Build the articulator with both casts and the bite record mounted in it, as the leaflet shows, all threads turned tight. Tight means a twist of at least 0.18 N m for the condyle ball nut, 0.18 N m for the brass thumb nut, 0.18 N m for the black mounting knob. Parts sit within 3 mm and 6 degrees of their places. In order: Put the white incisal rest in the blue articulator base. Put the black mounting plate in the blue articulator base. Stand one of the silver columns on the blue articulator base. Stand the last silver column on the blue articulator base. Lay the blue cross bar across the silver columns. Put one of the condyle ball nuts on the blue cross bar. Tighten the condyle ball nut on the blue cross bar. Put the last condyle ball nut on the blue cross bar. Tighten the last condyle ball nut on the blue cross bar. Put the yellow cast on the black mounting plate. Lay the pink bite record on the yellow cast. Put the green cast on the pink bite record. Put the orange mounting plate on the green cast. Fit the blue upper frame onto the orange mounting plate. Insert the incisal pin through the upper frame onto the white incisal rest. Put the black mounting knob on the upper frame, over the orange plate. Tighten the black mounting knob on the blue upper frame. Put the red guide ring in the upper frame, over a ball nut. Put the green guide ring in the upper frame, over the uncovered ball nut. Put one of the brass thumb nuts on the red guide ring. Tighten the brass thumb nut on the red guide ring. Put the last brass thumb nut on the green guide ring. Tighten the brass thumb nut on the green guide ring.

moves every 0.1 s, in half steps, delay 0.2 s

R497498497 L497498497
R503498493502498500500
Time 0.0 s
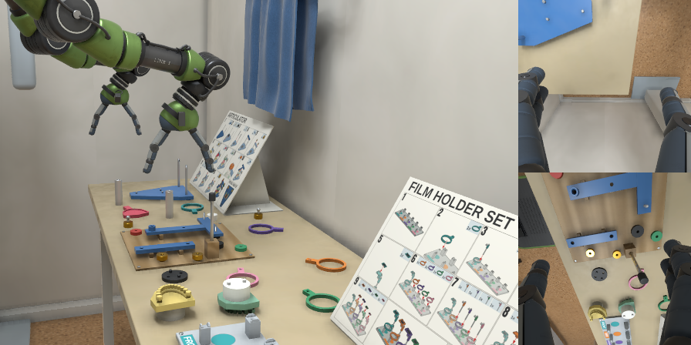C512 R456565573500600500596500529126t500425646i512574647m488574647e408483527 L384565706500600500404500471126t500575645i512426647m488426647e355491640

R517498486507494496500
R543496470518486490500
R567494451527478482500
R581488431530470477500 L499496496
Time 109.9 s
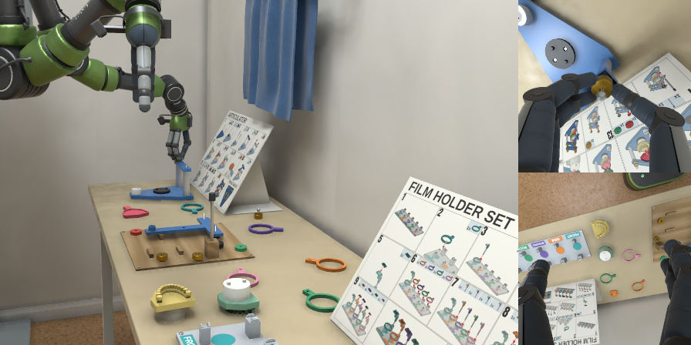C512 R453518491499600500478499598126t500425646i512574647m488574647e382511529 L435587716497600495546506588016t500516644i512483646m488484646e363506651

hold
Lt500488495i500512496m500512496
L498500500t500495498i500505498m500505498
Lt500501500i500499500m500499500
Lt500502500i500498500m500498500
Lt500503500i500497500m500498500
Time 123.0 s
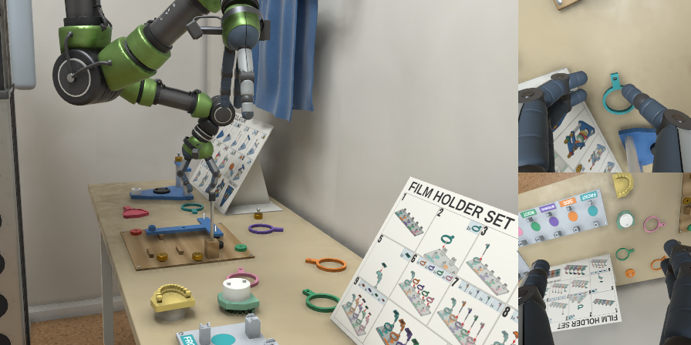C512 R496518475499600500478499598126t500425646i512574647m488574647e424511513 L460596647504600500400504506039t500529645i512472646m488472647e398510622

B506495500
B506495500
B506494500
B507493500
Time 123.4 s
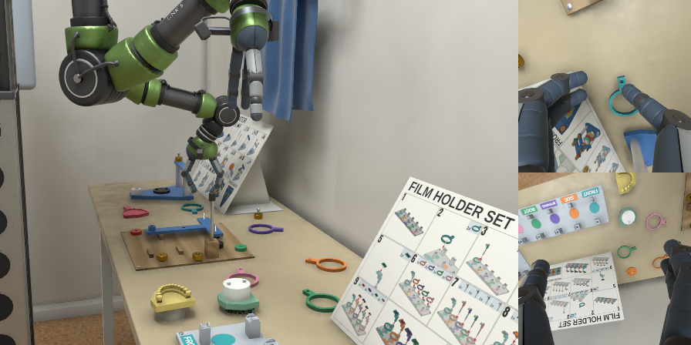C512 R498518474499600501478499598126t500425646i512574647m488574647e427511512 L463596645505600500400505506039t500529645i512472646m488472647e401510621

B508493500
B508493500
B508493500
B508493500
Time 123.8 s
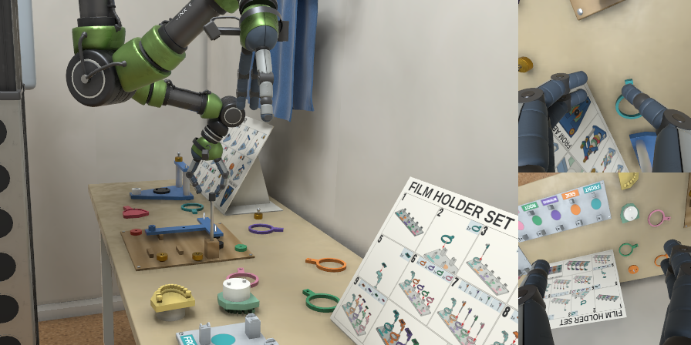C512 R502518472499600500478499598126t500425646i512574647m488574647e431511510 L467596644504600500400504506039t500529645i512472646m488472647e405510619

B508493500
B508493500
B508493500
B507494500
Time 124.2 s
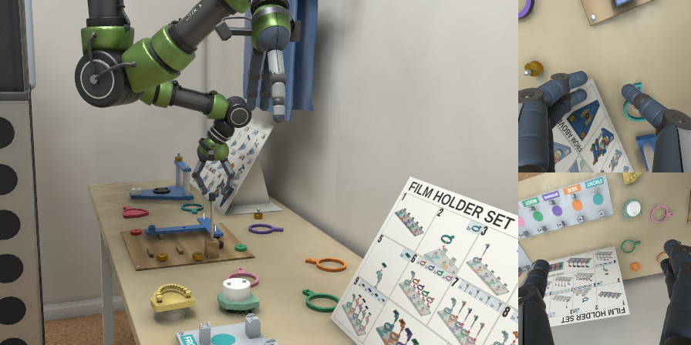C512 R507518471499600500478499598126t500425646i512574647m488574647e435511509 L471596642504600500400504506039t500529645i512472646m488472647e409510617

B507494500
B507494500
B506494500
B506495500
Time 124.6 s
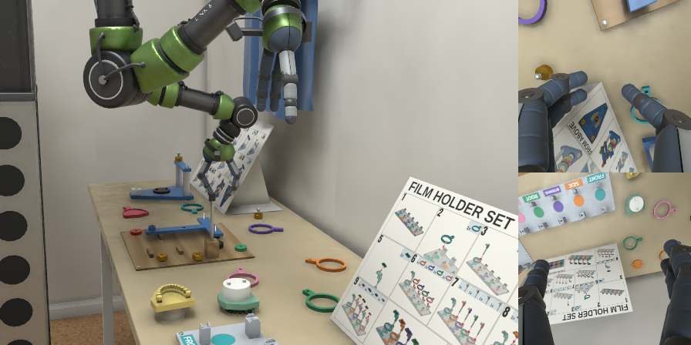C512 R511518469499600501478499598126t500425646i512574647m488574647e439511507 L476596641504600500400504506039t500529645i512472646m488472647e413510616

B505496500
B504496500
B504496500
B504497500
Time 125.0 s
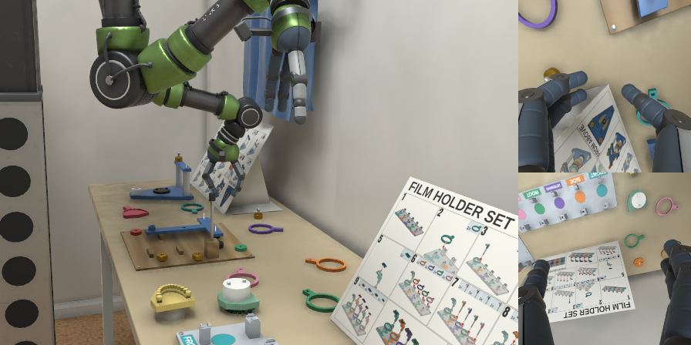C512 R514518468499600501478499598126t500425646i512574647m488574647e442511506 L479596640504600500400504506039t500529645i512472646m488472647e416510615

hold
B501499500
hold
hold
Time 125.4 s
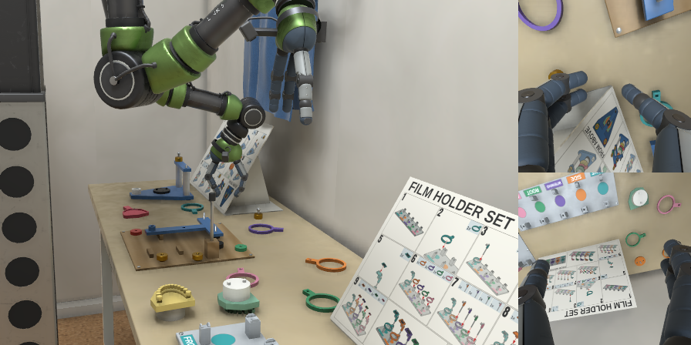C512 R516518467499600501478499598126t500425646i512574647m488574647e444511505 L481596639504600500400504506039t500529645i512472646m488472647e418510614

B501499500
hold
B501499500
B502498500
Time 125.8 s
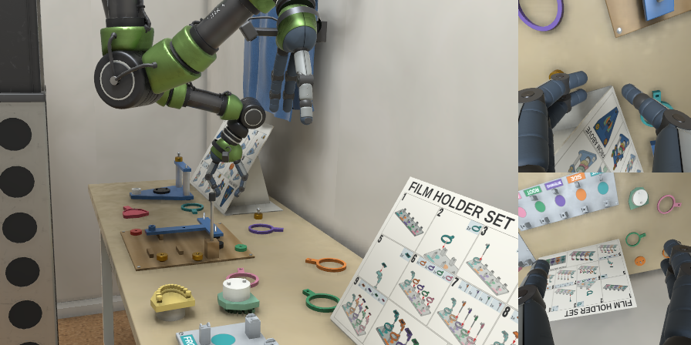C512 R516518467499600500478499598126t500425646i512574647m488574647e445511505 L481596639505600500400505506039t500529645i512472646m488472647e419510614

B503498500
B503498500
B503497500
B503497500
